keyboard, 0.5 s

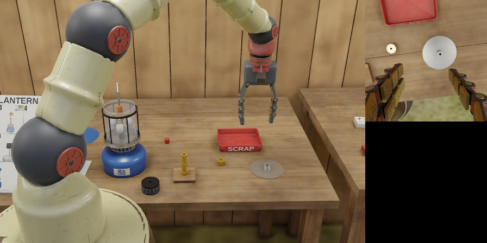R 221 630 1179, 1 100 1, 100 -1 -8, 75. Base. Camera 825, -1 48 88, 100 1 0

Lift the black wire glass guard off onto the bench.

> a91 r76 w6 z57
